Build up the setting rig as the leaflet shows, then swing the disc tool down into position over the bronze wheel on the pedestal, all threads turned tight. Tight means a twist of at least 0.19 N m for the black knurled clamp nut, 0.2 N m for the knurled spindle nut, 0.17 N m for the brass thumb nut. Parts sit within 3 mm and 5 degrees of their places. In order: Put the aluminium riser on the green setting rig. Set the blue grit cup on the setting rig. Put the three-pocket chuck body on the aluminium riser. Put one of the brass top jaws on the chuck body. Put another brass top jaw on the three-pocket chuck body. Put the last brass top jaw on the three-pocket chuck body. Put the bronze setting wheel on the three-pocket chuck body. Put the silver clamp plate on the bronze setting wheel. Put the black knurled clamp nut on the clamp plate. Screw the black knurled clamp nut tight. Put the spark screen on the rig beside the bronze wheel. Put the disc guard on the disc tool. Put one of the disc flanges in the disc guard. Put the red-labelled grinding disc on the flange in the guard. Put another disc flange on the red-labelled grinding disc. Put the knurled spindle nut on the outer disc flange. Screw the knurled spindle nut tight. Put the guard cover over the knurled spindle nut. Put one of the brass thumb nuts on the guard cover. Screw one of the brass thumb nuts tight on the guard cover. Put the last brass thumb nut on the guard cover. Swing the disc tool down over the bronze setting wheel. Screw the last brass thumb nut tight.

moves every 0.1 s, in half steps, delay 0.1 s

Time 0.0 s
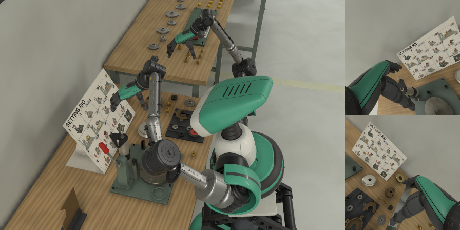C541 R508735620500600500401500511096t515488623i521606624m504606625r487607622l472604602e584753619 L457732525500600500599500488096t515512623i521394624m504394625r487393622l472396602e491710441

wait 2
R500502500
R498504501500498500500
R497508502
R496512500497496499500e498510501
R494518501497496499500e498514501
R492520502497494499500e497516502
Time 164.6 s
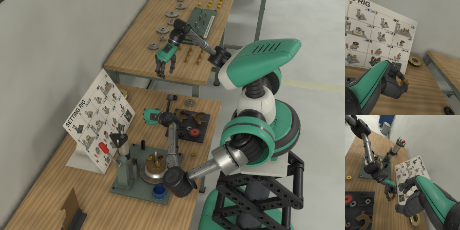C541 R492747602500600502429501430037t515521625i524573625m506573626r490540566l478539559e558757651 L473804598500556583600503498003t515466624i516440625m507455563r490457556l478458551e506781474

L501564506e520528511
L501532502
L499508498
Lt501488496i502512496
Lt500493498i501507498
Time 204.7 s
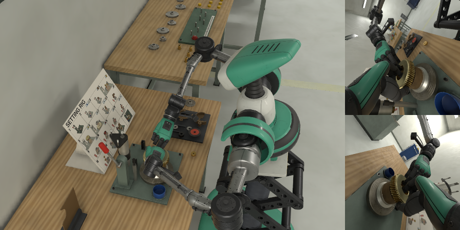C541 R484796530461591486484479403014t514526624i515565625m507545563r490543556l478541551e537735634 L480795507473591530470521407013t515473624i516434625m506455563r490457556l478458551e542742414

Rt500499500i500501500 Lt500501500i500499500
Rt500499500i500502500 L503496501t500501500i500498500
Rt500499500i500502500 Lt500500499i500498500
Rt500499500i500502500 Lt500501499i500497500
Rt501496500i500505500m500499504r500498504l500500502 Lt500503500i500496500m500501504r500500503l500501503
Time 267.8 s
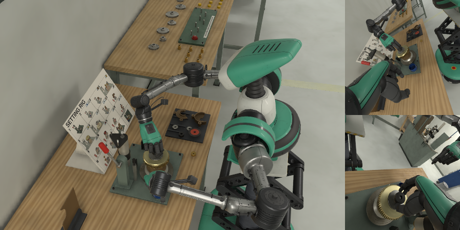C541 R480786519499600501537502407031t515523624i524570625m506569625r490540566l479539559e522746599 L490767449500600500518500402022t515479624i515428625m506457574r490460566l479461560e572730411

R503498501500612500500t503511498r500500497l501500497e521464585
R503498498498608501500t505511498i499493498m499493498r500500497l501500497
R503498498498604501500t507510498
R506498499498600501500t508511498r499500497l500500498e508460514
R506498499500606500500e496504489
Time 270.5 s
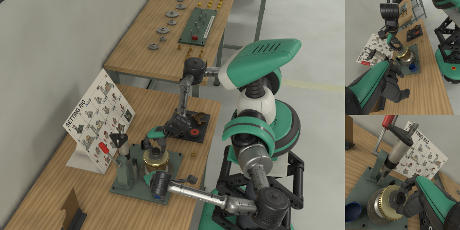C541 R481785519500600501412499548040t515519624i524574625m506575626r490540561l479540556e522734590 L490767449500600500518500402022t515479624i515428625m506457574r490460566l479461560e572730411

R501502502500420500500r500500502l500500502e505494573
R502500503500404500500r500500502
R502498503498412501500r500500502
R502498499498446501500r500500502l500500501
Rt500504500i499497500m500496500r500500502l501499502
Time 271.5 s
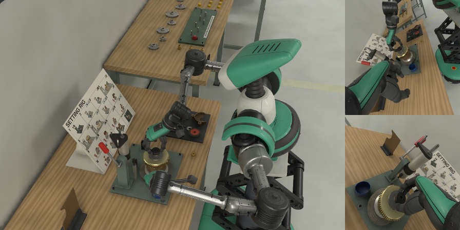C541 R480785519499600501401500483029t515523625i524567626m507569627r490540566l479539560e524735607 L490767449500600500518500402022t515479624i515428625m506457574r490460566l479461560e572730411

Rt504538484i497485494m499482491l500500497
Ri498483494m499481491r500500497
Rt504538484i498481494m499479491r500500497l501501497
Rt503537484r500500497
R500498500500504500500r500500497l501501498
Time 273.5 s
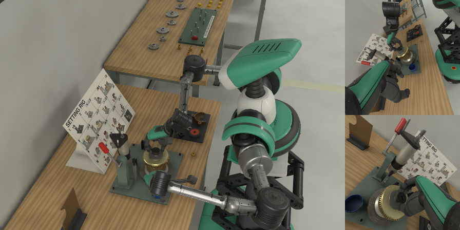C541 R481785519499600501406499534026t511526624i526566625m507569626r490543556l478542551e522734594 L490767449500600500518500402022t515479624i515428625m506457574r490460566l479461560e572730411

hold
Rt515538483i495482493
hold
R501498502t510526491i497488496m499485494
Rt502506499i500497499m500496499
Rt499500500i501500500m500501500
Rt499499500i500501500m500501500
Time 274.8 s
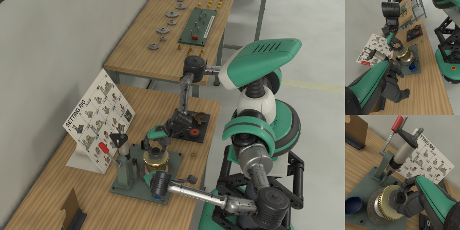C541 R481785519499600501407499536041t513519624i526574625m507576626r490541558l478541552e522734593 L490767449500600500518500402022t515479624i515428625m506457574r490460566l479461560e572730411

R500498500r500500503l501498505
R500490500t501501500r500500502l501498503
R500480500r500500502l501499503e501486497
R500470500r500500502e502480499
R500468500r500500502
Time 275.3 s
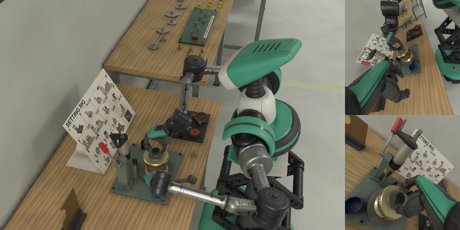C541 R481784519499600501407499536041t515519624i524575625m507575625r490540563l479539558e522733593 L490767449500600500518500402022t515479624i515428625m506457574r490460566l479461560e572730411

R501480502r500500502l500500501
R501492502r500500502
hold
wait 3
R500502500
hold
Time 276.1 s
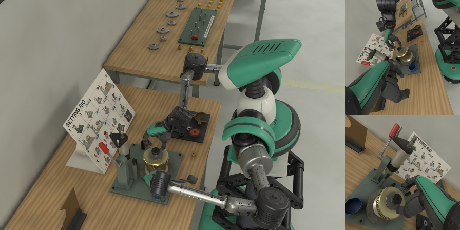C541 R481779519499600501407499536040t515519624i524575625m507575625r490540566l478539560e522731593 L490767449500600500518500402022t515479624i515428625m506457574r490460566l479461560e572730411

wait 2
Li500499500
Lt500505501i501493501m499500506
Lt500516502i502483502m498492527
Lt500526500i505474500m499466545
Lt500526498i506476498m500441542
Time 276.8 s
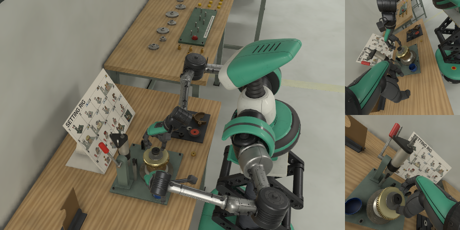C541 R481780519499600501407499536040t515519624i524575625m507575625r490540566l478539560e522731593 L490767449500600500518500402031t515485625i516420627m506457584r490460566l479461560e572730411

Lt500519497i506485497m500447522
Li504493498m502471504
Lm501489499
hold
L491498500500496500500t500496501i500508501m501505500
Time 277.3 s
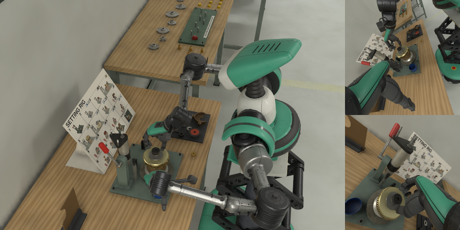C541 R481780519499600501407499536040t515519624i524575625m507575625r490540566l478539560e522731593 L490767449500600500518500402096t515513623i523395624m506395625r490460566l479461560e572730411

L463492503503480501500t500490501i500514501m500513500
L430490506503466501500t500488501i500515501m500513500
L400496506504456502500t500486500i500513500m500513500
R500500500 L383504509504454502500t500487500i500512500m500512500
L374510509504454502500t500487500i500512500m500512500
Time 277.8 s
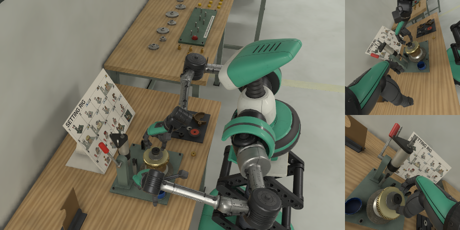C541 R481780519499600501407499536040t515519624i524575625m507575625r490540566l478539560e522731593 L478766450500600501537501407074t515500624i523412625m506409625r490460566l479461560e564731411

L372514510504456502500t500487500i500512500m500512500
L371516509503456505500t500488500i500512500m500512500
L371516509501456506500t500490500i500511500m500512500
L374516509501456506500t500491500i500505500m500505500
L374518509501458506500t500492500i500503500m500505500
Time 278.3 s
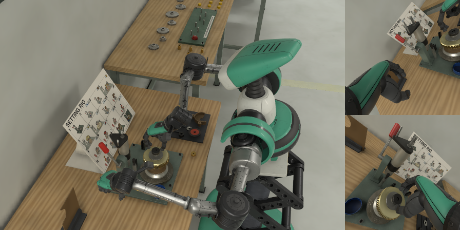C541 R481780519499600501407499536040t515519624i524575625m507575625r490540566l478539560e522731593 L443770452497600504571505430033t515480624i523432625m506430625r490460566l479461560e537741416

L372518510501456506500t500496499i500504499m500503499
L375520511500456504500t500501500i500501500m501500500e413522557
L386518510500458504500t500501500m500500501e427516558
L401516508499462507500t501487498i499505499m500505499r500499498l500500499
L419520507499466507500t500498500i500499500m500502500r500499500l501500500
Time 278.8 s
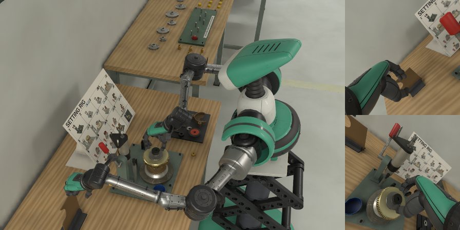C541 R481780519499600501407499536040t515519624i524575625m507575625r490540566l478539560e522731593 L415774454494600504590508457027t515475624i523434625m507432625r490460566l479461560e520746427

L438518505499472505500t500493498i500503499m500504498r500500499l500500499
L466510501498484504500t499505501i501497501m500498501r500500501l500500501
L488502500
hold
hold
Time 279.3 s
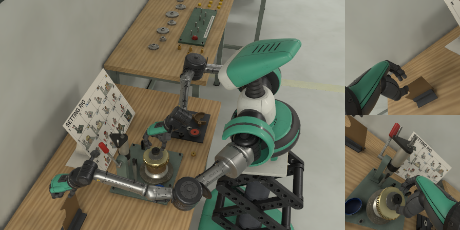C541 R481780519499600501407499536040t515519624i524575625m507575625r490540566l478539560e522731593 L402778455490599503596510475022t515472624i524434626m506434625r490460566l478461560e511748435

L499516498
L498532497500498500500
L501538497
L501532497
L500526500
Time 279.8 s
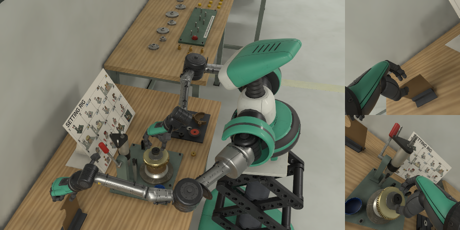C541 R481780519499600501407499536040t515519624i524575625m507575625r490540566l478539560e522731593 L402783454490599502596510475023t515473624i524434626m506434625r490459566l478461560e512749435

L501524502
L501516502
hold
hold
Lt500498500i500504500m500503500
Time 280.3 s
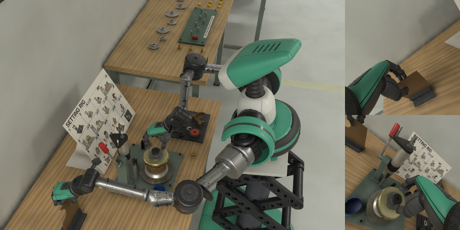C541 R481780519499600501407499536040t515519624i524575625m507575625r490540566l478539560e522731593 L402788454490599502596510475023t515473624i524434626m506434625r490459566l478461560e512751435

Lt500495500i500506500m500505500
Li500506500m500505500
Lt500496501i500506500m500505500
Lt500497501i500506500m500505500
Lt500496500i500506500m500506500
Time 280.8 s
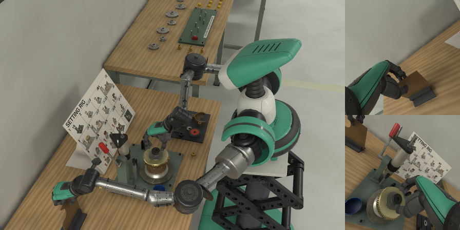C541 R481780519499600501407499536040t515519624i524575625m507575625r490540566l478539560e522731593 L402788454490599502596510475012t515468625i524442626m506440626r490459566l478461560e512751435

Lt500494500i500507500m500506500
Lt500493500m500506500
Lt500494500m500505500
Lt501495498i499505498m500502499l500500499
L500498500t501488495i497509497m499505497r500500498l501499498
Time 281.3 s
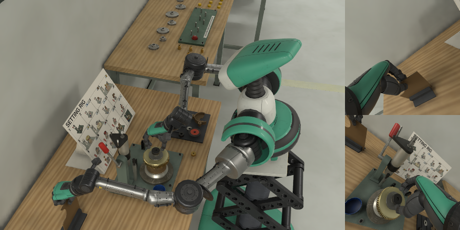C541 R481780519499600501407499536040t515519624i524575625m507575625r490540566l478539560e522731593 L402788454490599502596510476000t515463626i525448626m507447626r490459566l478461560e512751435

L500490500t502480491i496512495m499508494r500500497l501500497
L500476500t503477491i496512495m499509495l501500497
L500454500i497512495m499509495r500500497l501500497
L501442502t503478491r500500497
L503452501r500500497l500500498
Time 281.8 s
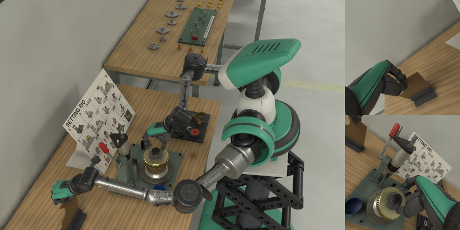C541 R480780519500600501407499536040t515519624i524575625m507575625r490540566l478539560e522731593 L402783454490599502596510476000t514461624i524449626m506448625r490460562l479461556e512749435

Lr500500497l500500498
hold
Lr500499497l500499498
hold
R504494519 L503474501
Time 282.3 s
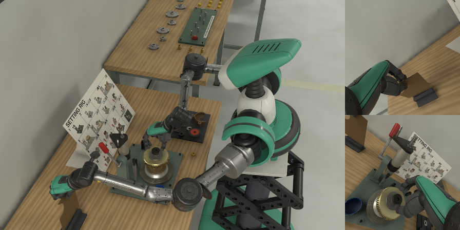C541 R480780519499600501407499536040t515519624i524575625m507575625r490540566l478539560e522731593 L402779454490599502596510475000t514461624i524449626m505448625r491460559l479460553e512748435

R505488550500498500500 L504438502i496512495r499499499l500499499
R508486583 L512402505e497466502
R509492605500496500500 L528384512e503458494
R510498614e530496609 L550384515r500499499l500499499
R509504617499496498500e540502611 L571396524500498500500
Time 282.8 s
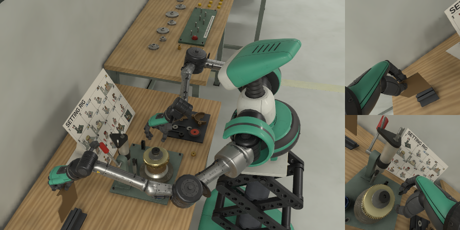C541 R482778536499600501406499534040t515519624i524575625m507575625r490540566l478539560e526731613 L405760456490599502596511476000t514461624i524449626m505448625r490458557l478459552e512741434

R509506617e550504608 L588412528
R509508617502496499500 L600428538
R509508617 L605442546
R509510617 L610454555
R509510617500498500500e582510587 L609466562502498499500
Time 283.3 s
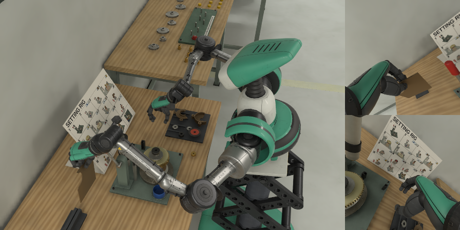C541 R484780563500600501405500531040t515519624i524575625m507575625r490540566l478539560e537732635 L425743463489599502597511477000t514461624i524449626m505448625r490457556l478458551e521738426

R509510617500496500500e589508580 L608476568
R511510616e593510571 L603486575
R511512616502498499500e595514561 L598494583
R507514613502498499500e594514552 L589504592502498499500
R507516609500496500500e589514539 L580512600
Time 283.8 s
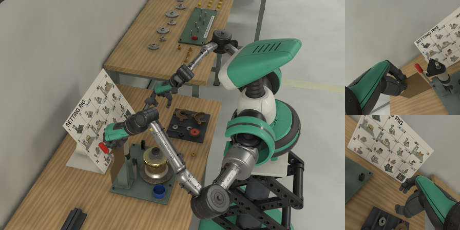C541 R487783595501600501404500529040t515519624i524575625m507575625r490540566l478539560e564736657 L453738483488599502597512478000t514461624i524450626m505448625r490457556l478458551e529737421

R507516597e579514529 L566522608
R507516581500498500500e564508519 L553528613
R504514555 L538538616502498499500
R503506526 L522544616
L506554612
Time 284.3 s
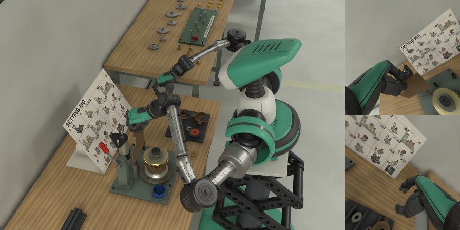C541 R488787614501600500404501527040t515519624i524575625m507575625r490540566l478539560e578738662 L466744508488599503597512480000t514461624i524450626m505448625r490457556l478458551e518737428

L492560608
L482568598e448520571
L476578583501498502500e461524561
L476580562e475528542
L482576538
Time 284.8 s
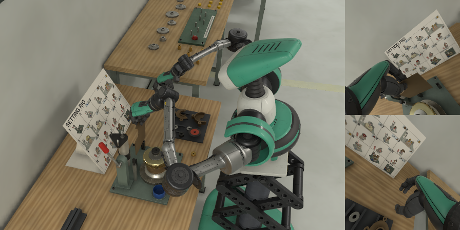C541 R488787615501600500404501527040t515519624i524575625m507575625r490540566l478539560e579738662 L464761534488599503597512481000t514461624i524450626m505448625r490457556l478458551e503742446

R500498500 L489556518
hold
L500504500
hold
hold
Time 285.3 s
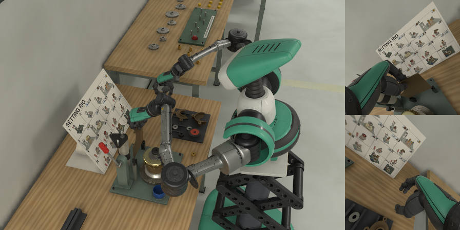C541 R488787615501600500404501527040t515519624i524575625m507575625r490540566l478539560e579739662 L461773539488599503597513481000t514461624i524450626m505448625r490457556l478458551e502747450

L499498498
L499500498501498497500
L500502500501496497500
hold
L502500499
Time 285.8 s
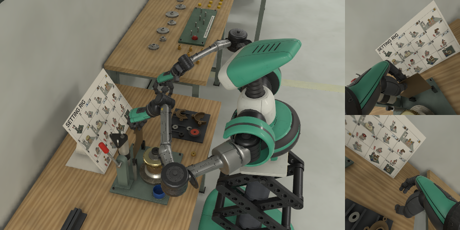C541 R488787615501600500404501527040t515519624i524575625m507575625r490540566l478539560e579739662 L461774539489599504598512483000t514461624i524450626m505448625r490457556l478458551e501747450

hold
hold
L500496500
hold
hold
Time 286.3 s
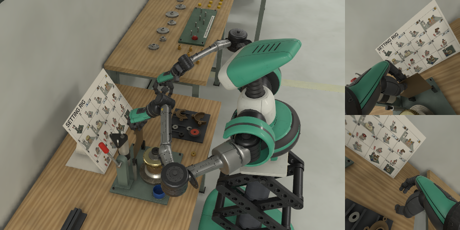C541 R488787615501600500404501527040t515519624i524575625m507575625r490540566l478539560e579739662 L461774539489599503598512483000t514461624i524450626m505448625r490457556l478458551e501748450

hold
L501500502
L501508502
L503510501
L502504499
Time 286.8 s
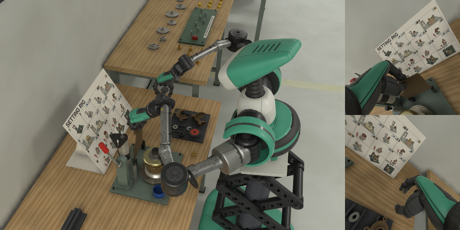C541 R488787615501600500404501527040t515519624i524575625m507575625r490540566l478539560e579739662 L461775539489599503598512483000t514461624i524450626m505448625r490457556l478458551e501748450

hold
hold
L502516499
L502536499
L502550499
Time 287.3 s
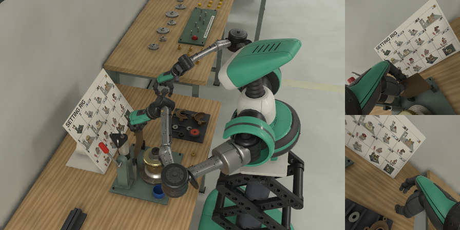C541 R488787615501600500404501527040t515519624i524575625m507575625r490540566l478539560e579739662 L461779539489599503598512483000t514461624i524450626m505448625r490457556l478458551e502750450

L500546500
L502534499
L502520499
L503508501
hold
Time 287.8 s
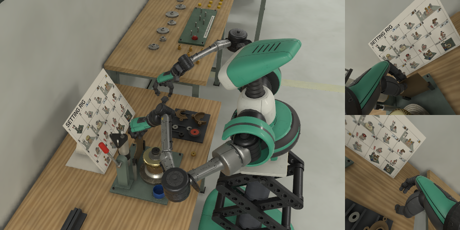C541 R488787615501600500404501527040t515519624i524575625m507575625r490540566l478539560e579739662 L461787539489599504598512483000t514461624i524450626m505448625r490457556l478458551e503753449

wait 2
L500506500t501489496i498506498m500505498
Lt500501500i500501500m500501500
Li500499500m500499500
Lt500501500i500498500m500498500
L500502500t500501500i501494501m500497500
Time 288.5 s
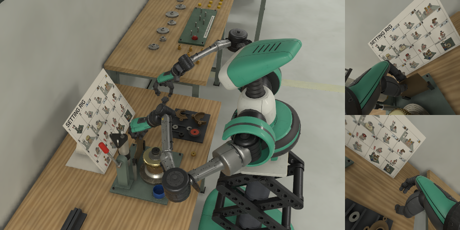C541 R488787615501600500404501527040t515519624i524575625m507575625r490540566l478539560e579739662 L461788539489599503598512483001t513464625i524450626m505447625r490457556l478458551e503753449

Lt501501500i500495501m500497500
Lt501507499i501486500m500492500r500500503l501502502
Lt502509499i500484499m500491500r500501504l500501502
Lt501506500i500492498m501493500r500503504l501502506
Lt501501500i500496499r500502505l500500504
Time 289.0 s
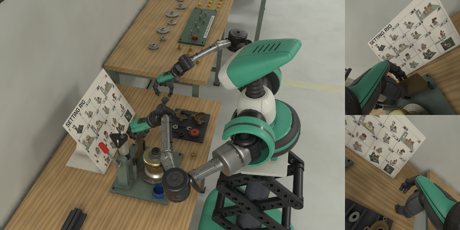C541 R488787615501600500404501527040t515519624i524575625m507575625r490540566l478539560e579739662 L461788539489599503598512483021t515472624i524436625m506437625r490459560l478460554e503754449

Lr500501505l500501502
Lm500499500r500500504l500500502
L500494500
L500484500r500500502e497486502
L500470500l500500502
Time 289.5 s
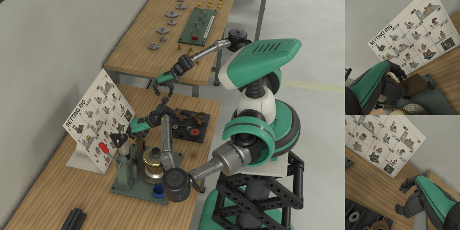C541 R488787615501600500404501527040t515519624i524575625m507575625r490540566l478539560e579739662 L461787539489599503598512483020t515471624i524436625m506436625r490460565l478460558e503753449

L502460499
L503462501
Ll501501501
L500494500
hold
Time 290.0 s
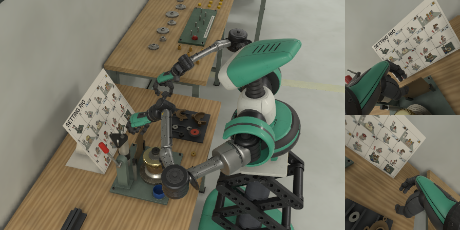C541 R488787615501600500404501527040t515519624i524575625m507575625r490540566l478539560e579739662 L461780539489599503598512483020t515471624i524436625m506435625r490460566l479461560e502750449

hold
R473486506 L511500531499516498500t500506500i500493500m500494500
R448476514 L525504564498534497500t500512500i500488500m500488500
R422482521 L542516591499544494500t500516500i500484500m500484500
R413500524 L556530599497544495500t500518500i500483500m500482500e481512555
R420514520501498502500 L572538602498544497500t500518500i500482500m500482500e482514561
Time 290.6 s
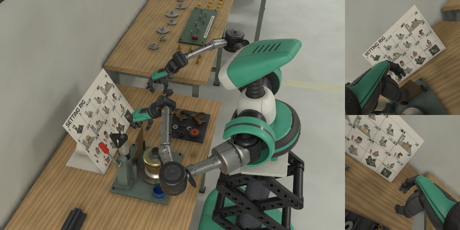C541 R479784618501600500404501527040t515519624i524575625m507575625r490540566l478539560e572738660 L466781550492600504593509465042t515481624i524424625m506424625r490460566l479461560e500751455

R438518517 L579540598498542497500t500518500i500484500m500482500e484516564
R468516509 L587542593498540497500t500513500i500488500e486522565
R489506504 L592540588498538497500e490522568
L598538583499536498500e496522569
L600538579499534498500e498522570
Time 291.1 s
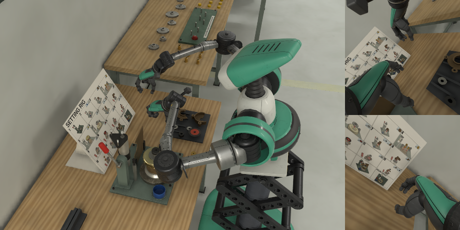C541 R466787621501600501403501526040t515519624i524575625m507575625r490540566l478539560e564739657 L486792575497600503575505434089t515505624i524401625m506401625r490460566l479461560e495755472

L603538575499534498500e502522572
L605540571498534497500e506522575
L607538566498532497500e510520575
L609536562497532499500
L604534554497530499500
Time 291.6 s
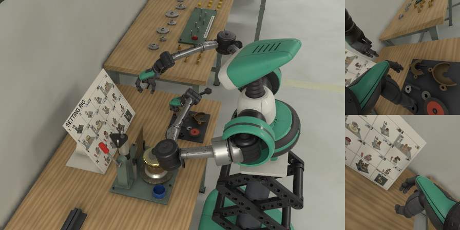C541 R466787621500600501404500526040t515519624i524575625m507575625r490540566l478539560e564739657 L514803595500600501550501413089t515506624i524401625m506401625r490460566l479461560e497762495

L596532547497530499500
L579528538499524498500
L564524528500518500500
L537514513500510500500
L514504504
